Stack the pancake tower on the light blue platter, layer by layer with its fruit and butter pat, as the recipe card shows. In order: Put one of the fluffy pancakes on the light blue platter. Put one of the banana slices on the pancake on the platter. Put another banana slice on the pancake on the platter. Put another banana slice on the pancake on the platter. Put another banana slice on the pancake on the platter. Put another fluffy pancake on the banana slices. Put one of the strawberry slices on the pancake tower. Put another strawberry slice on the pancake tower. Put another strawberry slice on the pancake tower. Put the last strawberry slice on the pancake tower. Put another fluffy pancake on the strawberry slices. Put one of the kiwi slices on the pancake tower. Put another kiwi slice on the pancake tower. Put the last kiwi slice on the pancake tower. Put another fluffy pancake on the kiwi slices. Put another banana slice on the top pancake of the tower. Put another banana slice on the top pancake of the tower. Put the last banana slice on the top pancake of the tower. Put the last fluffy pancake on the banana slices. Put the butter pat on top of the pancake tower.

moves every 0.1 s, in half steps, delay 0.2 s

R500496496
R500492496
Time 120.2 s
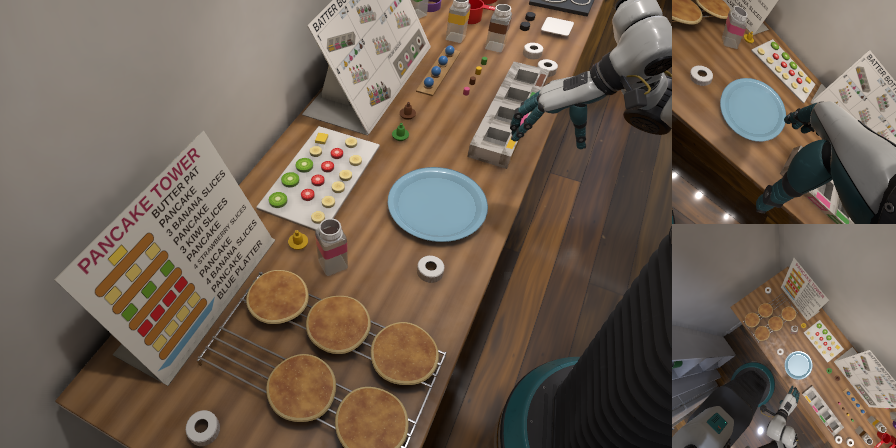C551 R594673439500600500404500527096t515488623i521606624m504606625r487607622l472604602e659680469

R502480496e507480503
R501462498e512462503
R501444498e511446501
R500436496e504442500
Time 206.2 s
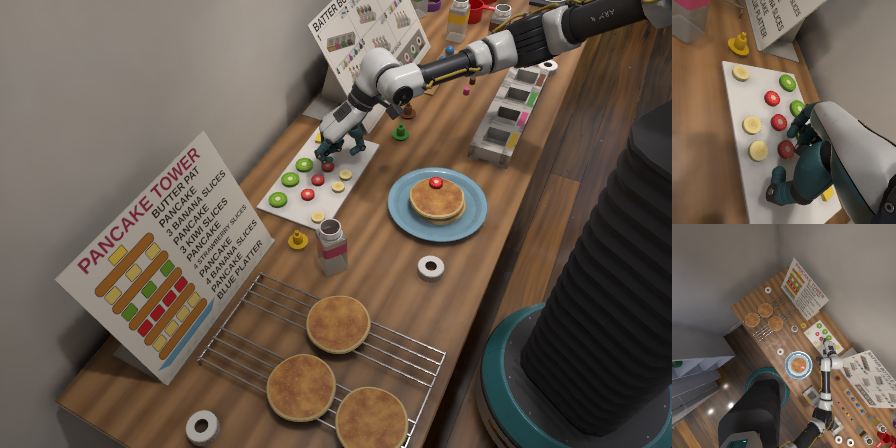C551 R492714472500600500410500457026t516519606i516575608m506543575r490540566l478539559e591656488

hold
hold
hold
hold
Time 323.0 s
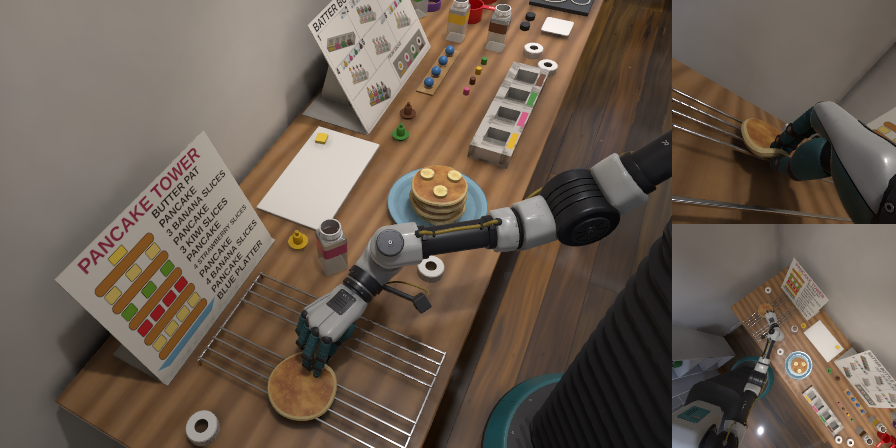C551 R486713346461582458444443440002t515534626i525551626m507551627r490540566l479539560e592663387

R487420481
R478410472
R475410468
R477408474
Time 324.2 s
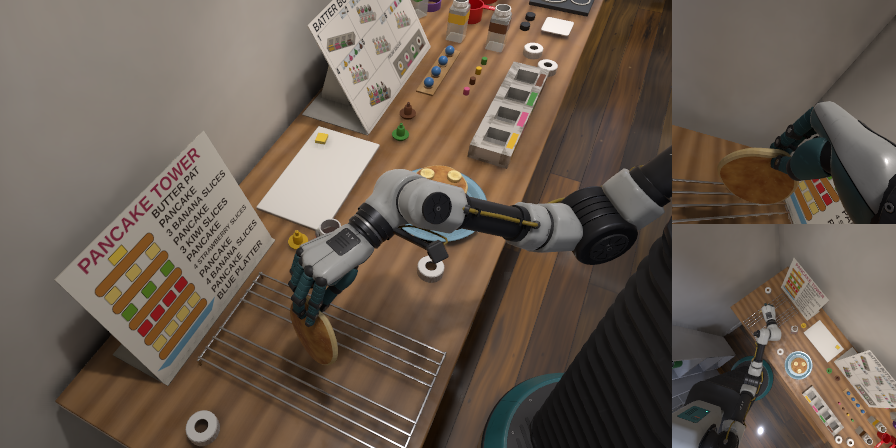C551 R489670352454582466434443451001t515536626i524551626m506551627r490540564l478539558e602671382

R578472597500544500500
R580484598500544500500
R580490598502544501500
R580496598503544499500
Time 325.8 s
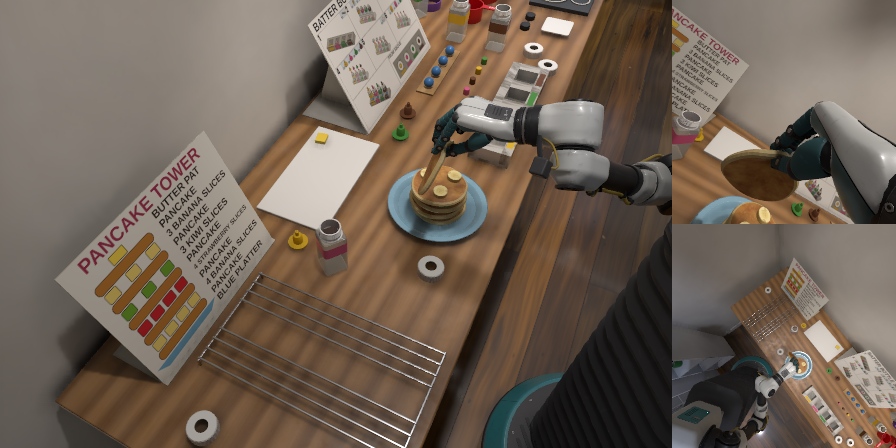C551 R545664429449582527428443539000t515536626i524551626m506551627r490540564l478539558e655679426

R526512534503518499500
R512508517503510499500
hold
hold
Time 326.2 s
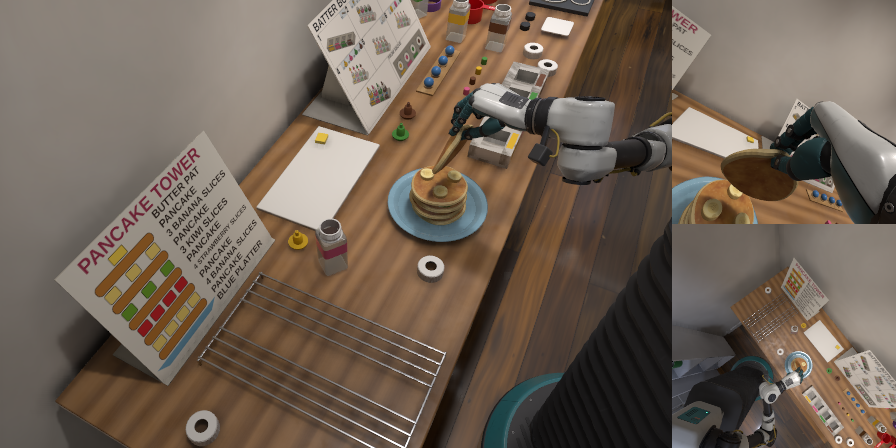C551 R553666439453582534435442549000t515536626i524551626m506551627r490540564l478539558e660673437

hold
R499498497501500498500
hold
R499498497
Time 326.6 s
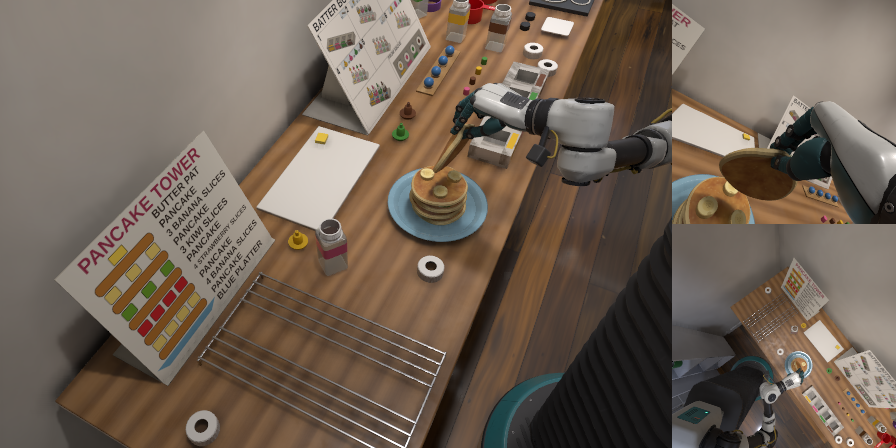C551 R553666440454582535435442550000t515536626i524551626m506551627r490540564l478539558e660673437

hold
hold
hold
hold
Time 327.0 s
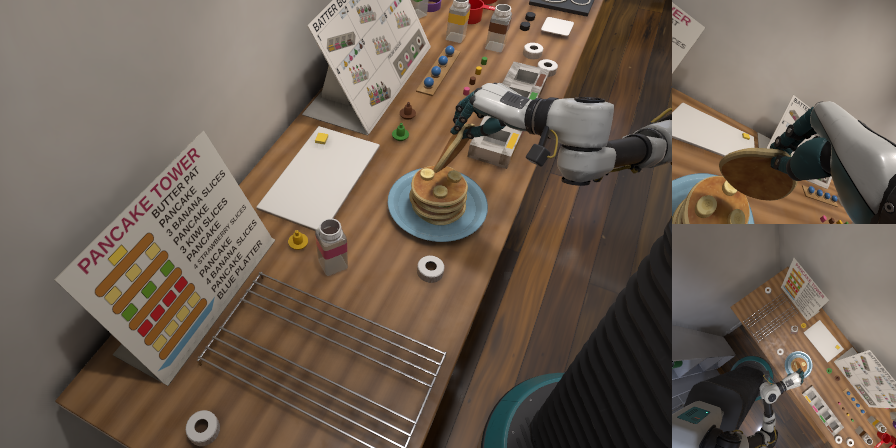C551 R553666440455582535435443550000t515536626i524551626m506551627r490540564l478539558e660673438

R483500507
R466504519
R450506529
R447508532
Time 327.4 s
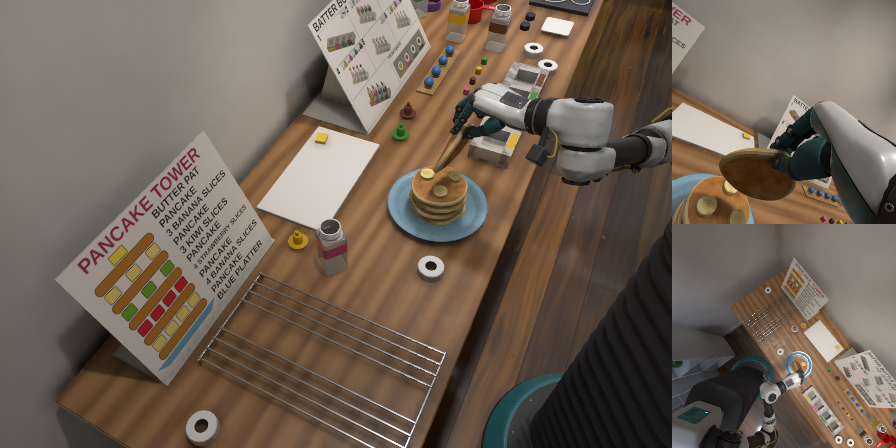C551 R552667441455582535435443550000t515536626i524551626m506551627r490540564l478539558e658671440

R450512531
R456518528
R473532516
R491546500
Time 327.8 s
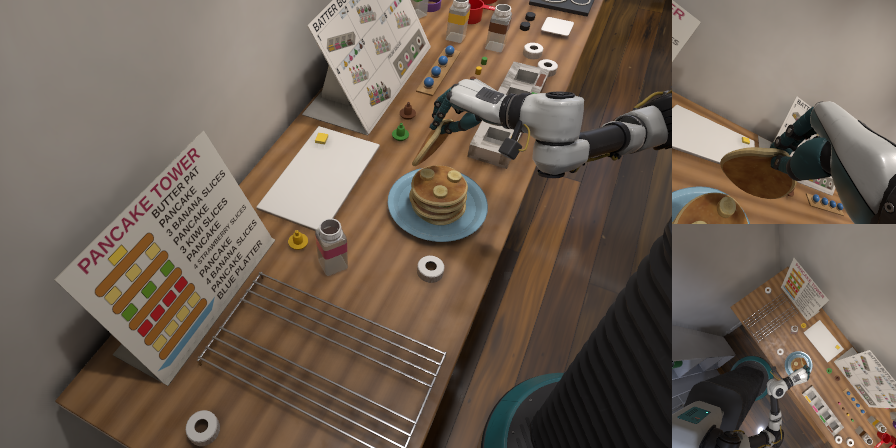C551 R543669447455582535435443550000t515536626i524551626m506551627r490540564l478539558e652669444

R514550485
R531544473
R540538468
R541538466
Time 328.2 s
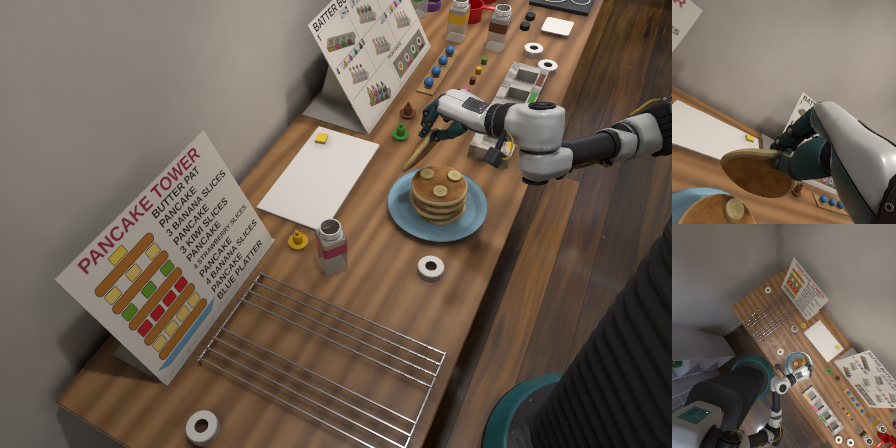C551 R541678448455582535435443550000t515536626i524551626m506551627r490540564l478539558e655672439

R538540467
R537544469
R533546472
R531548473
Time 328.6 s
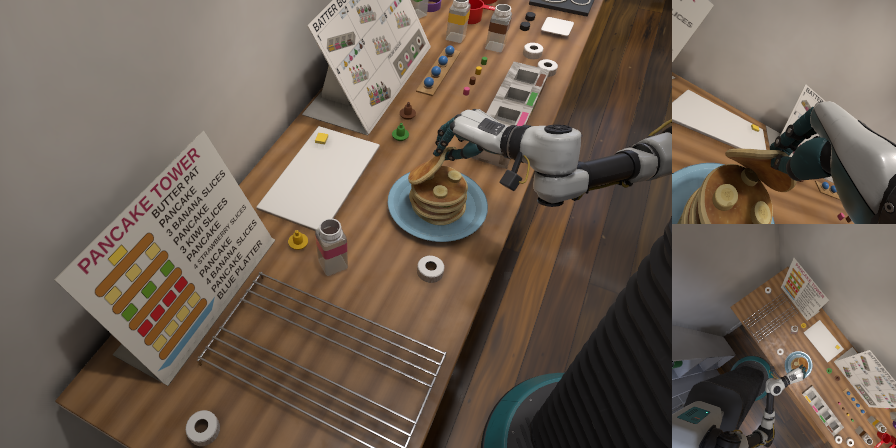C551 R549686442455582535435443550000t515536626i524551626m506551627r490540564l478539558e664676430

R525544476
R520538481
R512522488
R505510494
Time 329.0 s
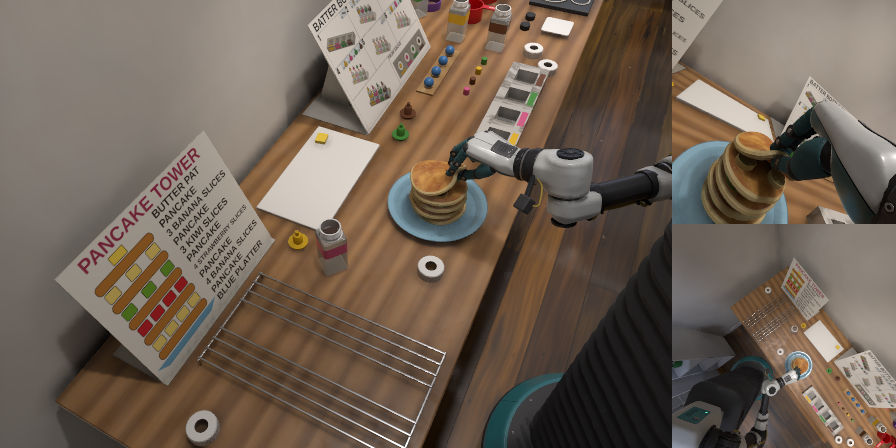C551 R555695438455582535435443550000t515536626i524551626m506551627r490540564l478539558e671677422

hold
hold
hold
hold
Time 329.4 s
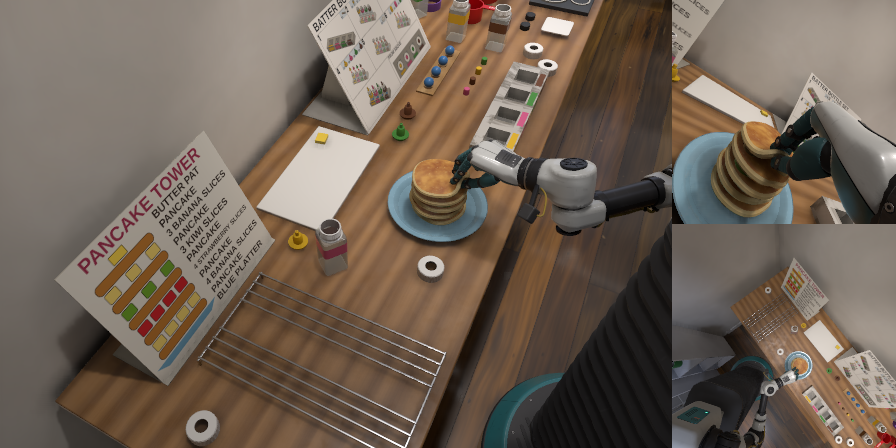C551 R556697437455582535435443550000t515536626i524551626m506551627r490540564l478539558e672677422

R497496496
R495498496
hold
hold
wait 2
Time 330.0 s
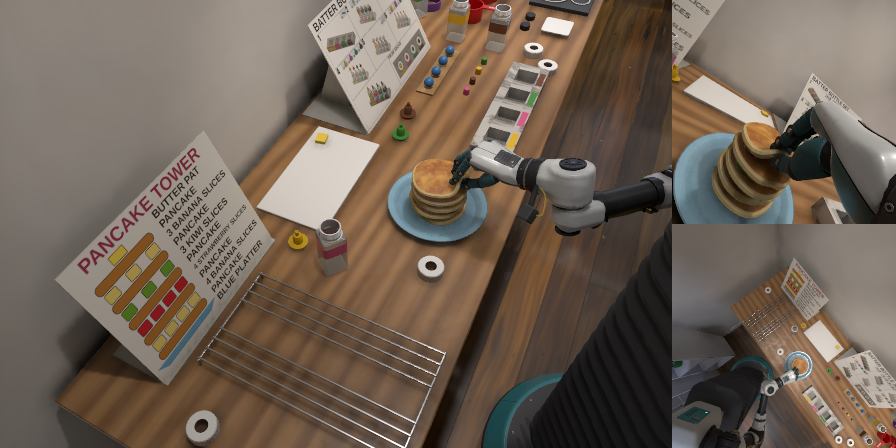C551 R556697437455582535435443550000t515536626i524551626m506551627r490540564l478539558e672678421

Rt500504498i500502500m500500498
Rt500497499i500509501m500509499r500500501l500500501
Rt500492499i500514500m500516500r500500502l500500502
Rt500492499i500515499m500514499
Ri499506497m500507499
Ri500505499
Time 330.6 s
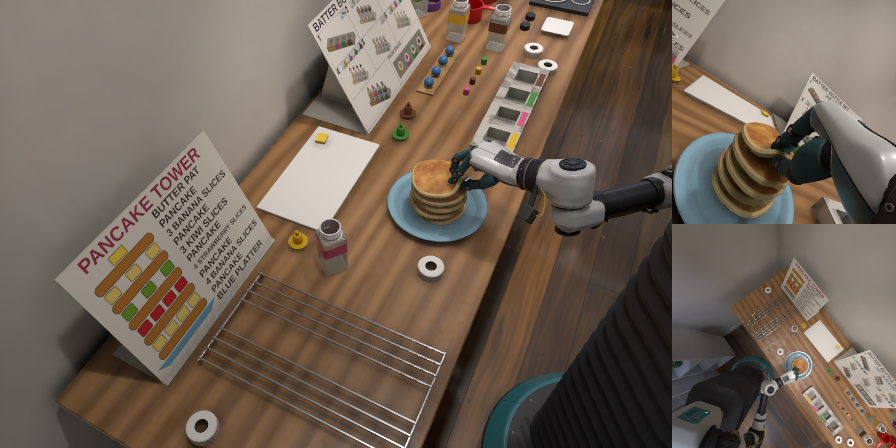C551 R556697437455582535435443550010t515533625i524557627m506559626r490540565l478539559e672678421

hold
R500496496
R517490484
R531478473
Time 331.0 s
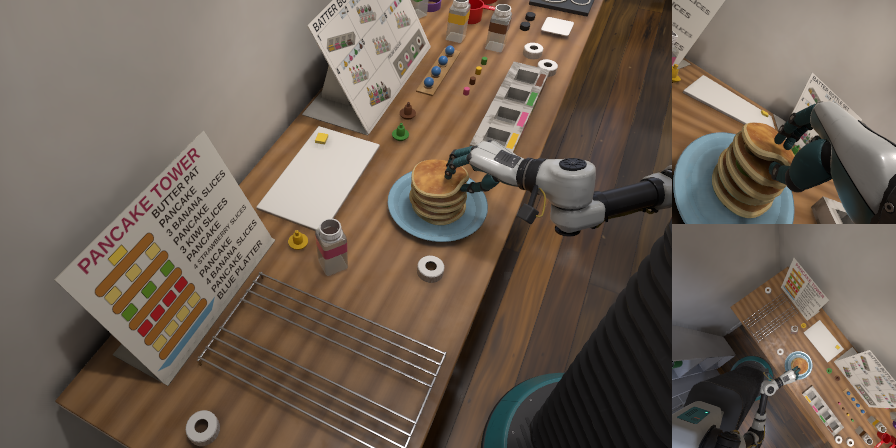C551 R556697437455582535435443550024t515527624i524566625m506566626r490540566l478539560e672678421

R527446480498498499500
R509420500497498496500
R479432534494498490500
R455464561489498486500
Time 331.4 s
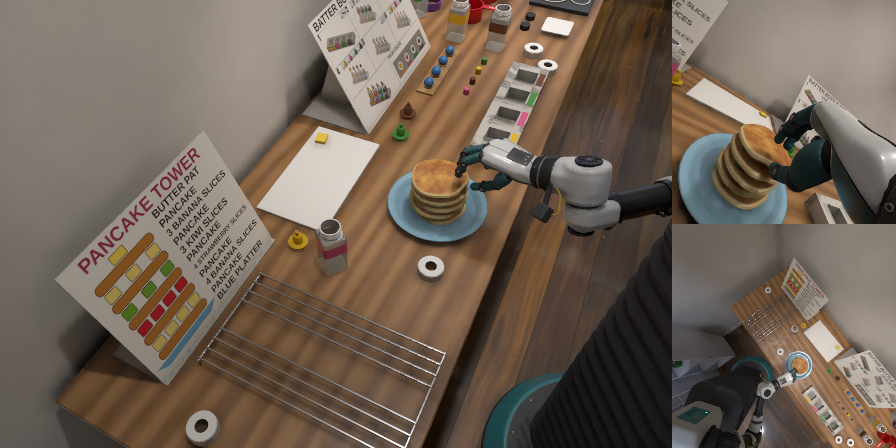C551 R560689434455583534434443550024t515527624i524566625m506566626r490540566l478539560e675677420

R441494581487498481500
R438508588485498480500
R438518588487498481500
R438530588487498481500
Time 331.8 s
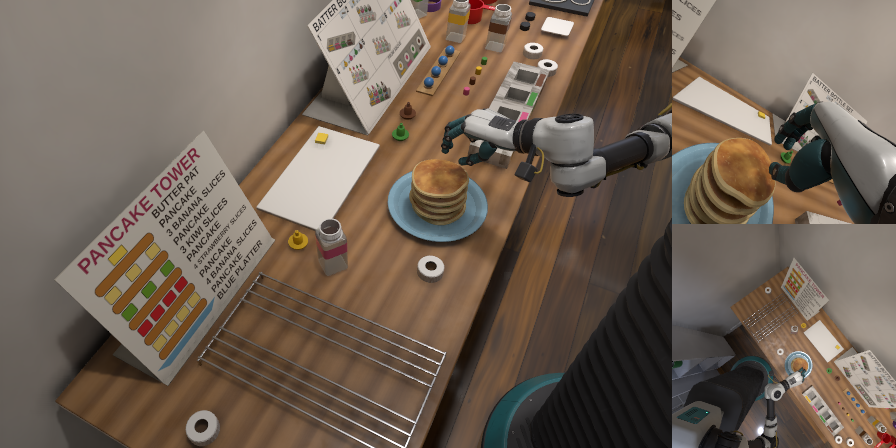C551 R551686447464589526428455553024t515527624i524566625m506566626r490540566l478539560e662663449

R438540588487498481500
R439550586485498480500
R438556588487498481500
R439560586486498482500
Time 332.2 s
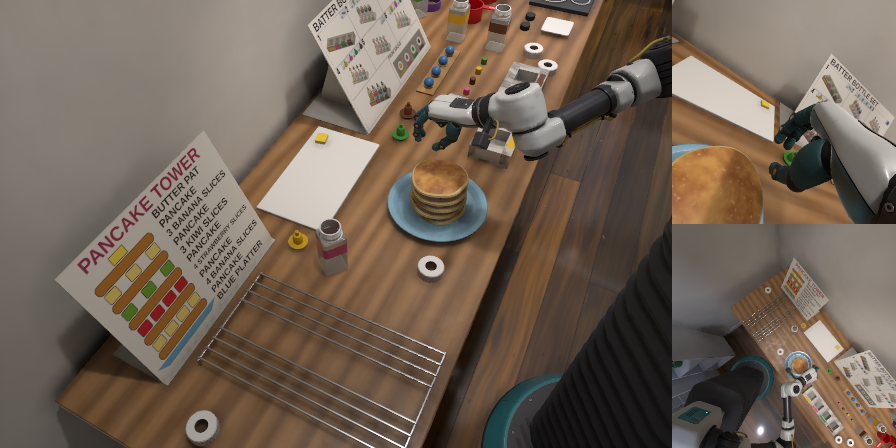C551 R540693464476595517422470555024t515527624i524566625m506566626r490540566l478539560e650651461

R443560582488496483500
R450554572489496486500
R462542551493498488500
R479522525496498494500
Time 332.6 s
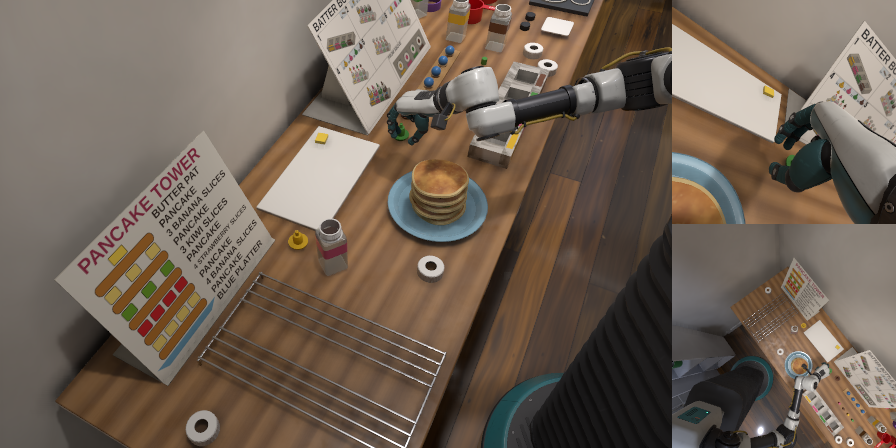C551 R529705480487599508418485556024t515527624i524566625m506566626r490540566l478539560e637658455

hold
hold
hold
hold
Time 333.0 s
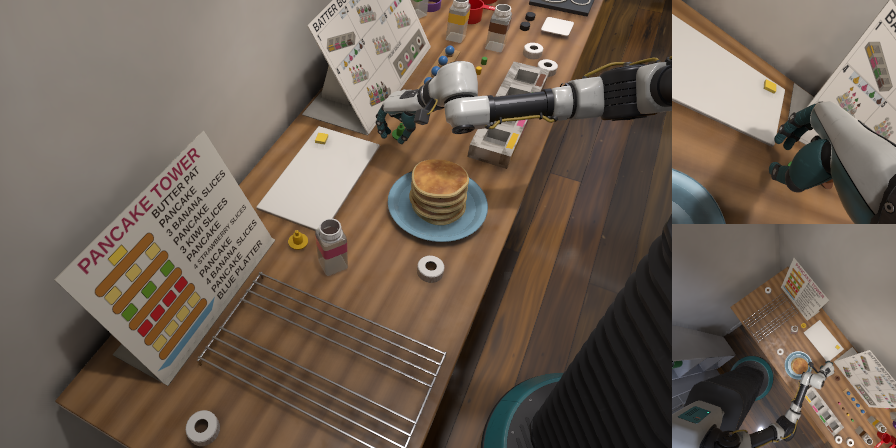C551 R527708484490599506417488555024t515527624i524566625m506566626r490540566l478539560e632659452

hold
hold
R504498497
R504498497
hold
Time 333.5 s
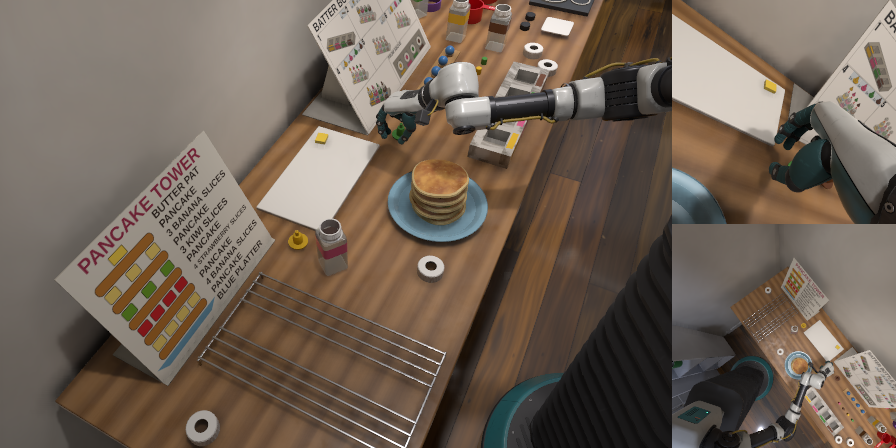C551 R527708483490599506417488555024t515527624i524566625m506566626r490540566l478539560e632659452

hold
Ri500501500
Rt500493501i499509502m499493495
Rt500480502i497523502m499482480
Rt500469500i494529500m499480465
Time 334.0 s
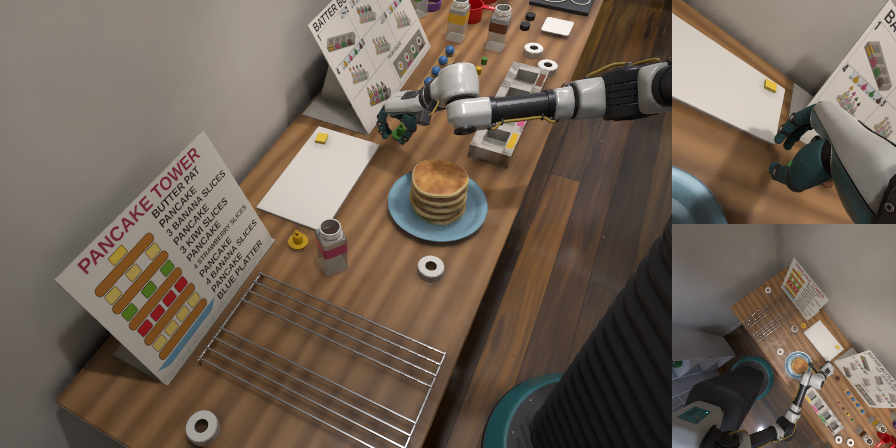C551 R527708483490599507417488555025t515527624i524567625m506566625r490540566l478539560e632659452

Rt501469497i495527497m499486459
Rt500479497i496518497m500496474
Ri496509498m501499488
Rm501500494
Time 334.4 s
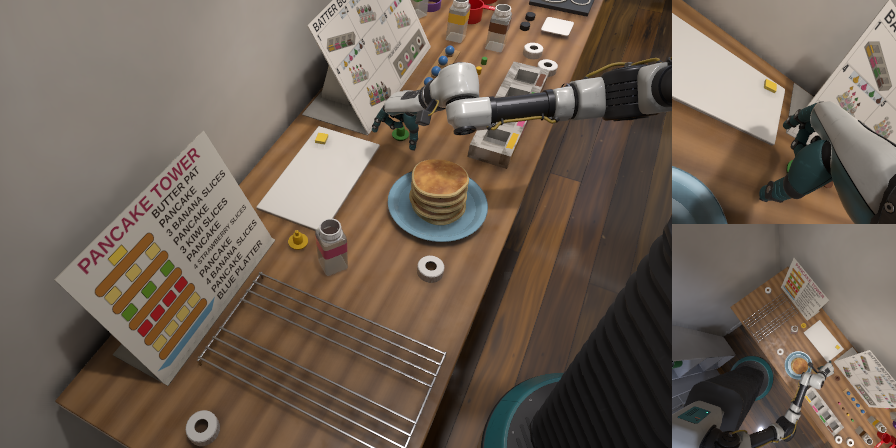C551 R527708483490599507417488555067t515491624i518603625m505544580r490540566l478539560e632659452

hold
hold
hold
hold
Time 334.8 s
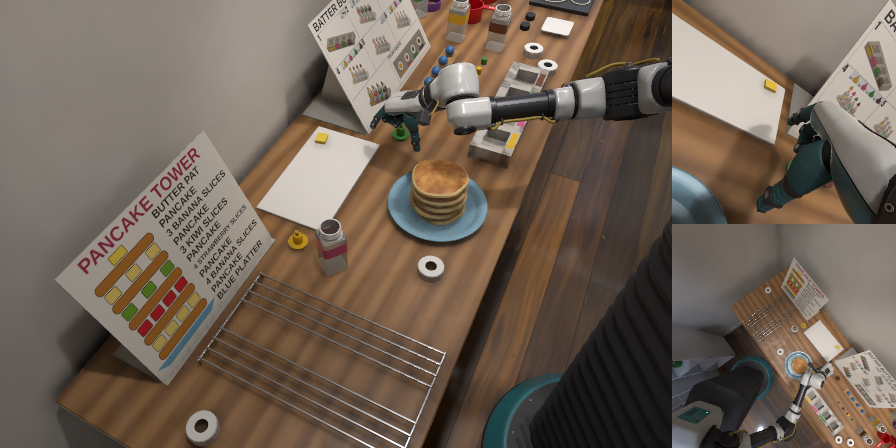C551 R527708483490599507417488555072t515488623i515605623m506544574r490540566l478539560e632659452

hold
B499498502
B498493507
B496485514
B494478520
B492471526
B491466531
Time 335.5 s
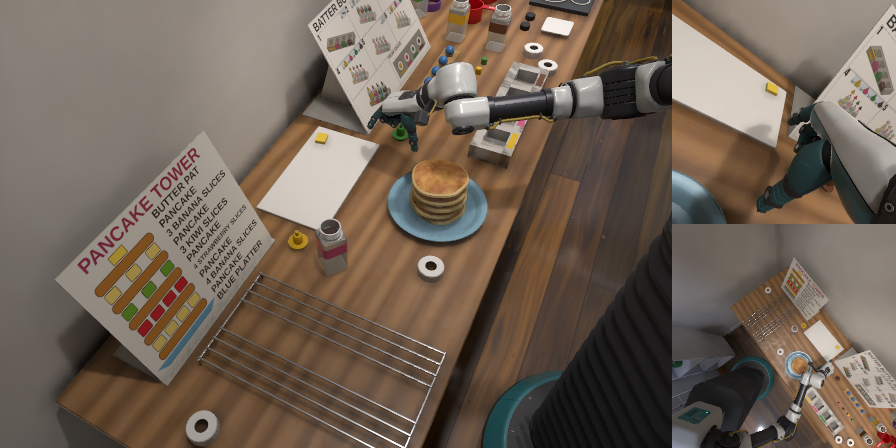C551 R524708483490599507416488553072t515488623i515605623m506544574r490540566l478539560e629659457

B490463534
B490461536
B489460536
B489459537
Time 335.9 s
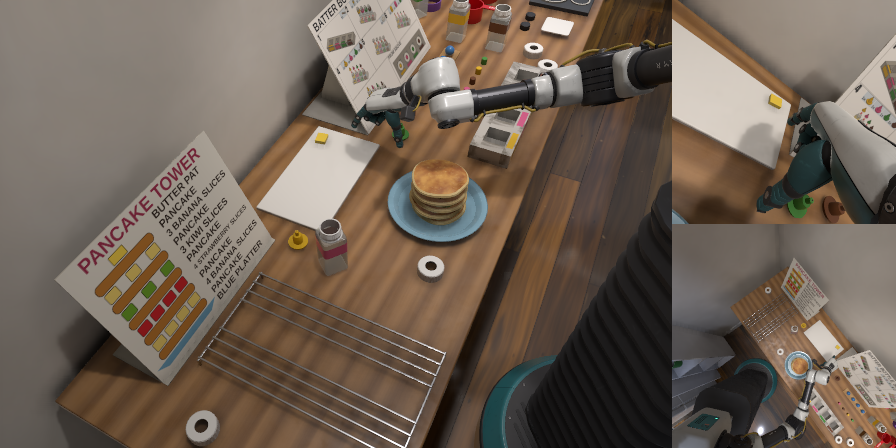C551 R515708486489599505412488546072t515488623i515605623m506544574r490540566l478539560e623659466

B490461535
B491465532
B492470527
B494476522
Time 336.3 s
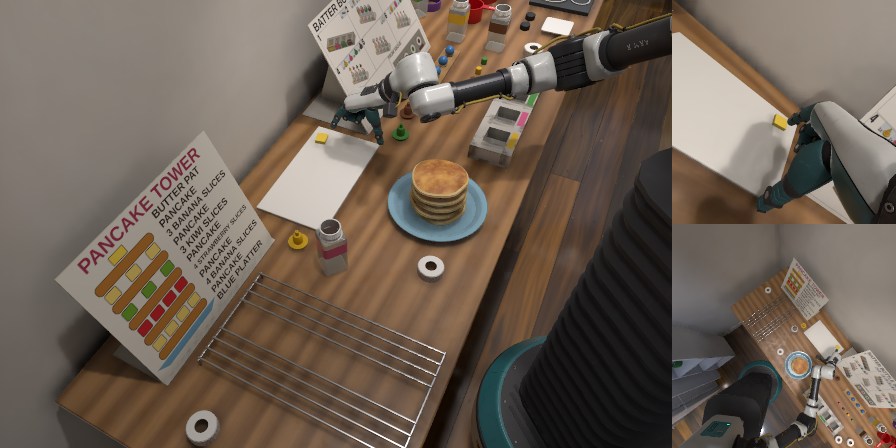C551 R504708487489599504408488537072t515488623i515605623m506544574r490540566l478539560e613659479

B495483516
B497490510
hold
hold
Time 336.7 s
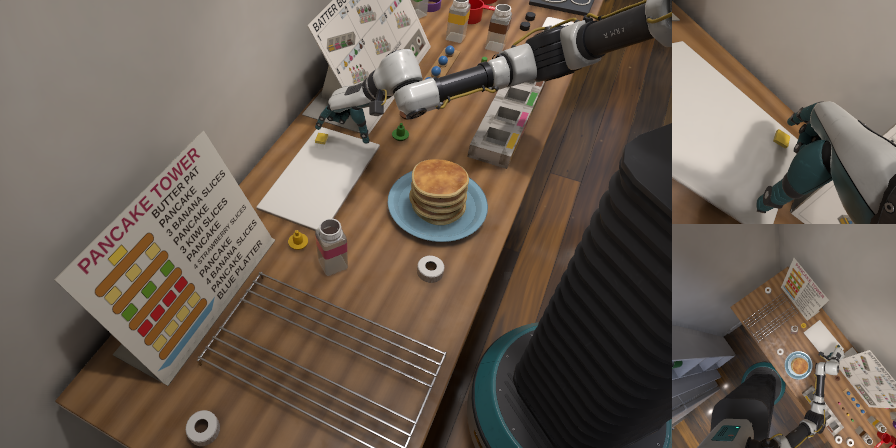C551 R496708488488599503406488530072t515488623i515605623m506544574r490540566l478539560e605659487

hold
hold
hold
hold
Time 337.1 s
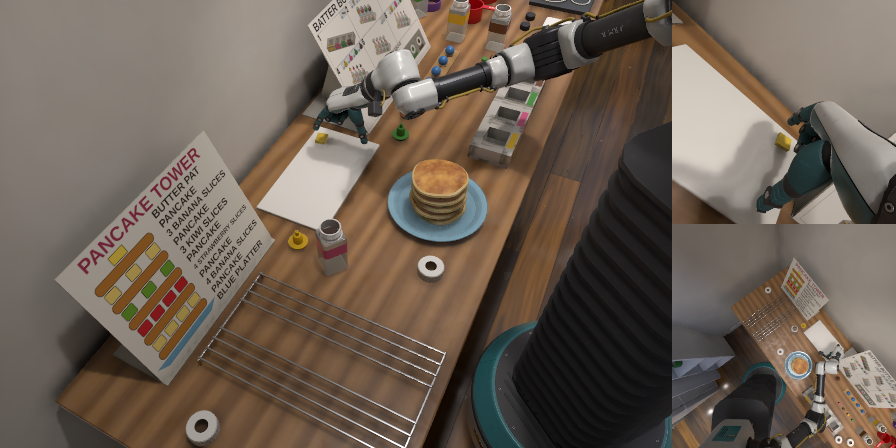C551 R495708487488599504405488530072t515488623i515605623m506544574r490540566l478539560e605659487

hold
hold
hold
hold
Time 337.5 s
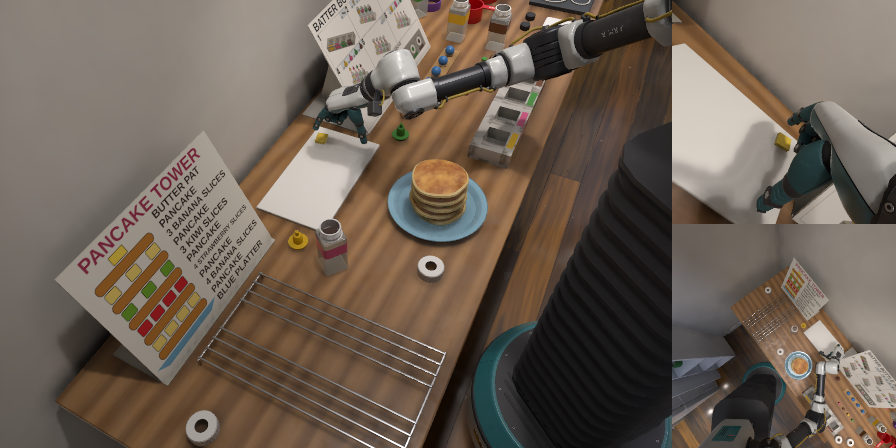C551 R495708487488599503405488530072t515488623i515605623m506544574r490540566l478539560e605659487

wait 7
R497496501t501512501i500485502
R493496505499500497500t501516501i500481497
R489496510t500514499i500484495
R486498511498500495500t500510493i501486483
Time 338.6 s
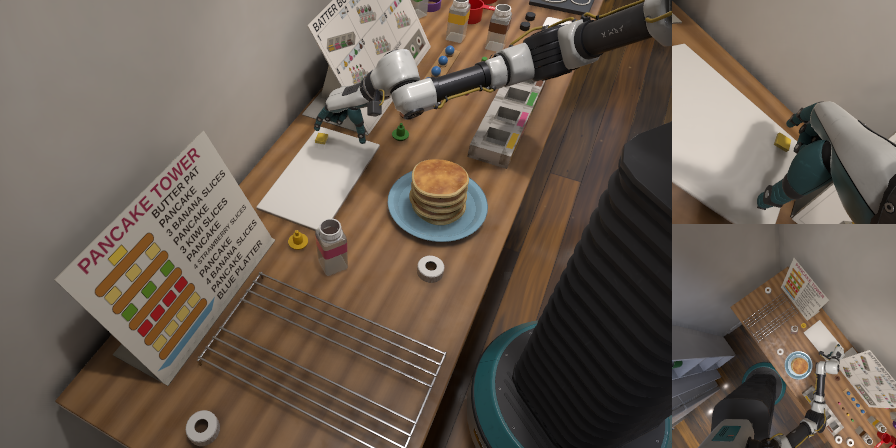C551 R495708488489599503405488530054t515498624i515592625m506544574r490540566l478539560e604659486

R482500514500500496500t500511486i501489486
R482502514498498495500t501510484i501491490
R481506517498498495500t500510489i500498498
R481510517498500495500t500505495i500499500
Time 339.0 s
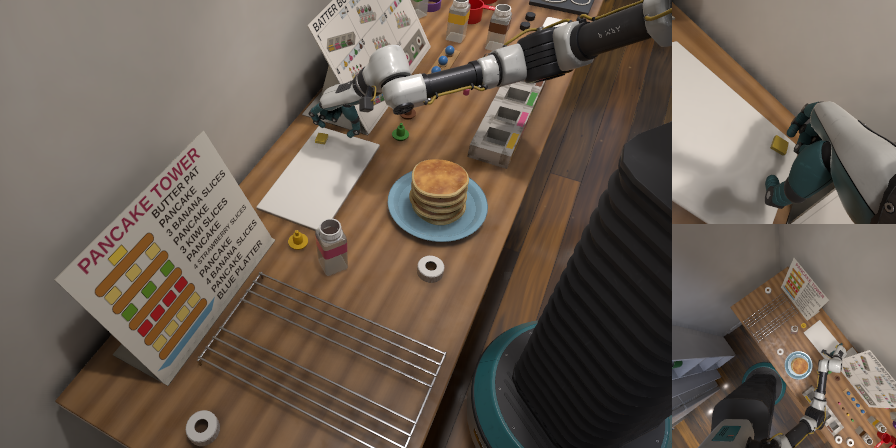C551 R491709491492600502405492530031t516513612i516575608m506544574r490540566l478539560e600659484

R481514516498500495500t500503498
R481516516500500496500i500498499
R482516514500500496500t500503499i500496498m500500498r500501498l501500498
R484516515500500496500t500501500i500499500m500499500r500501500l501500500
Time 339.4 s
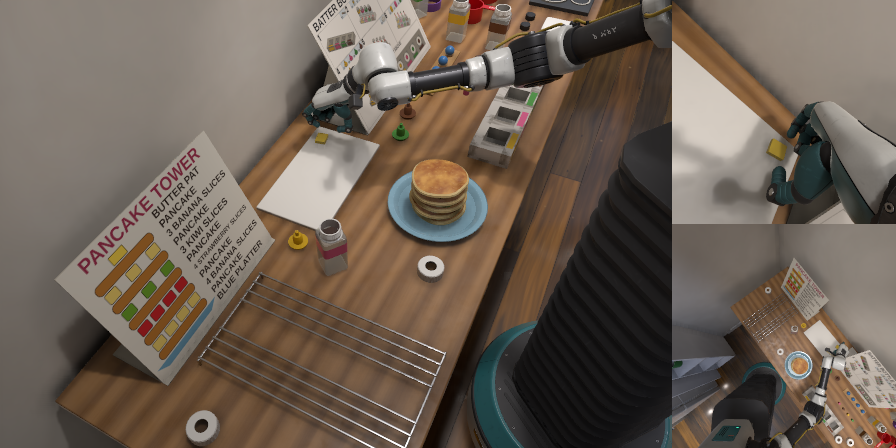C551 R488712494496600501405496529025t516519606i516574608m506544574r490540566l478539560e594658479

R488516512500500496500i500501501
R491516509m500500501r500500501l500500501
R493514505499500497500i500501500
R496512505
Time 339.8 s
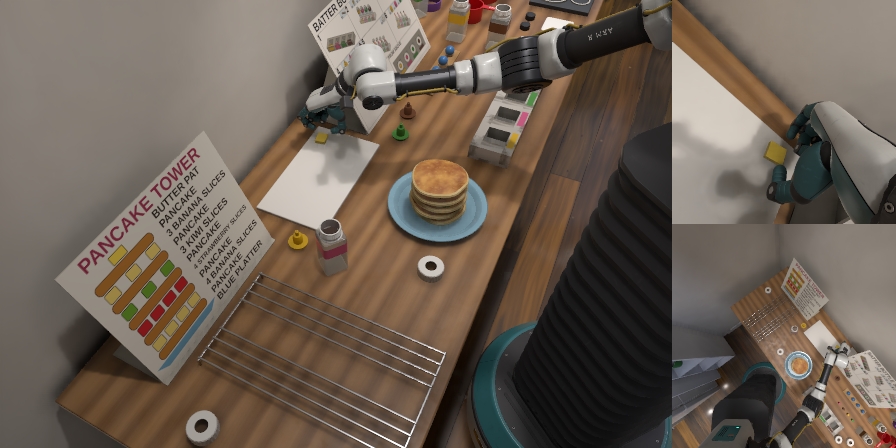C551 R485716497499600500404499529023t516520606i517574608m506543574r490541566l479539560e587657473

R497510501
R500508500
R500502500
hold
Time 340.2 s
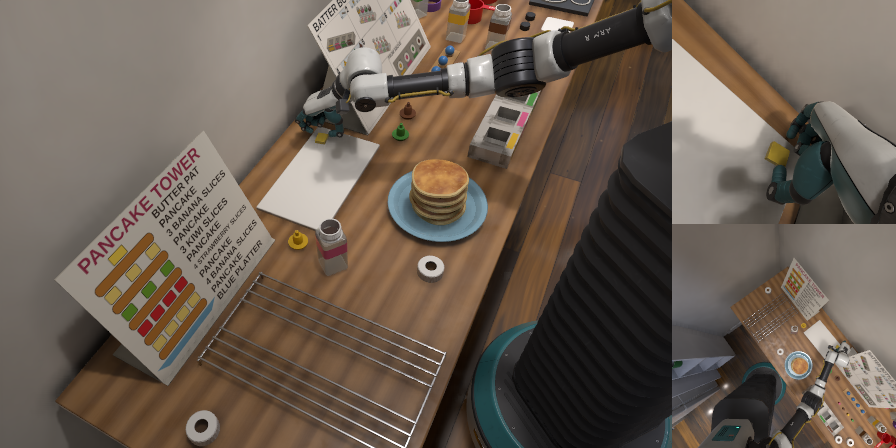C551 R483719497500600500404500529024t516520606i517574607m506544574r490541566l479539560e584656470

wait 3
R505494498
R507492499
hold
R504494500
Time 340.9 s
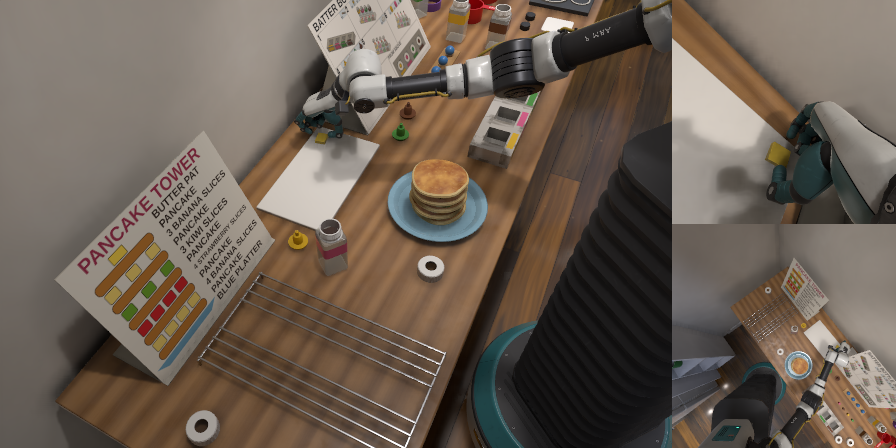C551 R483719497500600500404500529024t516520606i517574607m506544574r490541566l479539560e584656470

hold
hold
hold
R504514495501500498500t501504500i501495500
R504528495
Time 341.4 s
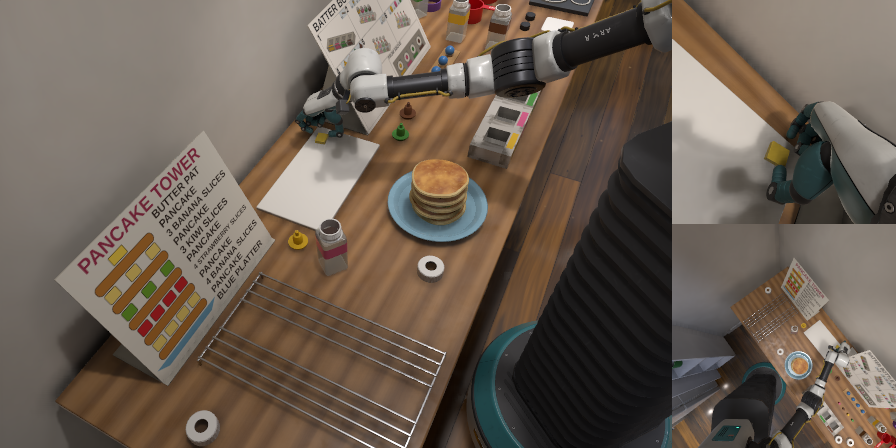C551 R484719498500600500404500529024t516520606i517574607m506544574r490541566l479539560e584656470

R503526493t501504500i501495500
R502508496t500503500i500495500
Rt500502500i500495500
Rt500502500i500496500
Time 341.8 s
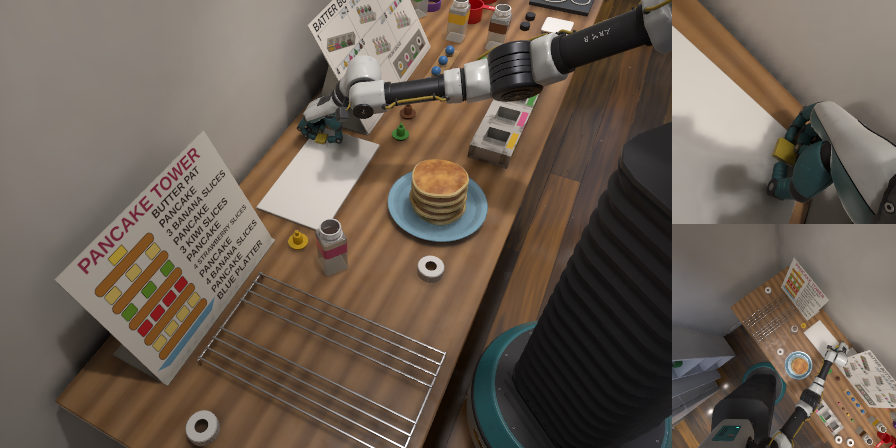C551 R483723497501600500404500529016t517524606i518568607m506544574r490541566l479539560e582656467

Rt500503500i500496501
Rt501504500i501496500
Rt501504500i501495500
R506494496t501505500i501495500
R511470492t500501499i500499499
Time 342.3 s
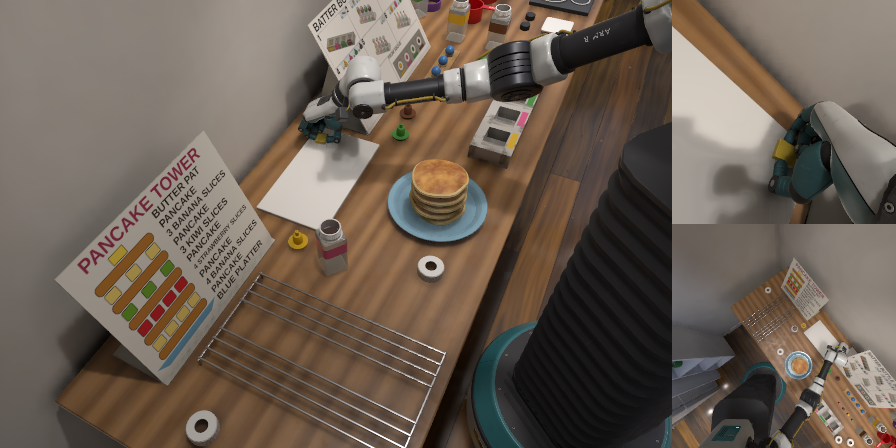C551 R484723497500600500404500529011t517527607i518564608m506543574r490541566l479539560e582656467

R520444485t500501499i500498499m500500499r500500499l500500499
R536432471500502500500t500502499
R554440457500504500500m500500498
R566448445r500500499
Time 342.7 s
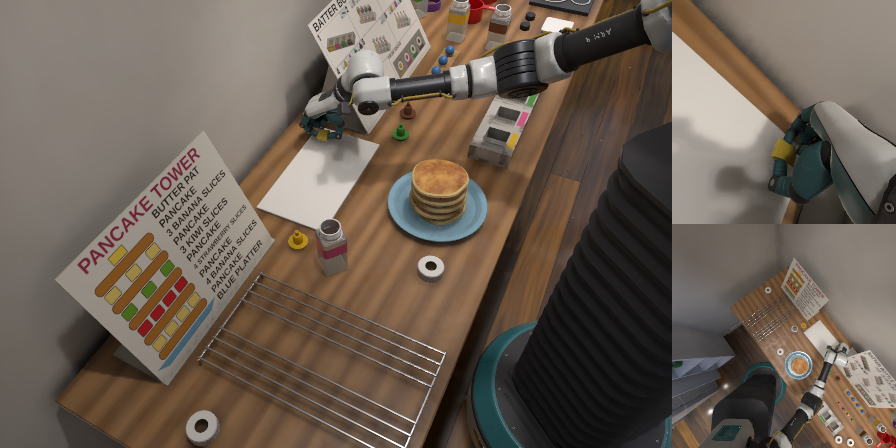C551 R485717496500600500404500530011t517527607i518564608m506544574r490541566l479539559e586658471

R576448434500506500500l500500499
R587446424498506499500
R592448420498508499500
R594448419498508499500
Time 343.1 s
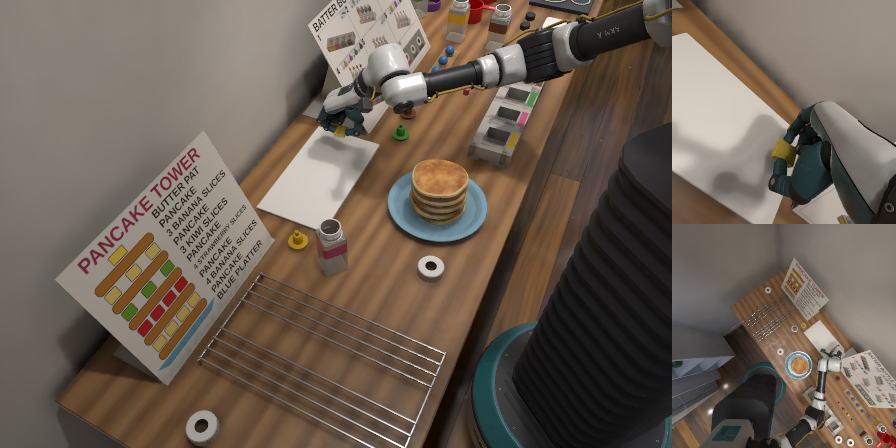C551 R500707484500600501406499533011t517528607i518564608m506544572r490540565l479539558e604658487

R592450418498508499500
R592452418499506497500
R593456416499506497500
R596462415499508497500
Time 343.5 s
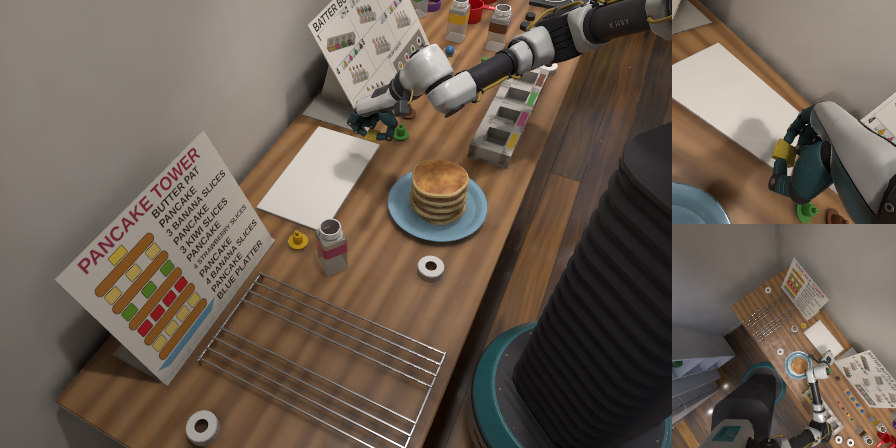C551 R518698469499600500407499538011t517528607i518564608m506544572r490540564l478539558e613653497

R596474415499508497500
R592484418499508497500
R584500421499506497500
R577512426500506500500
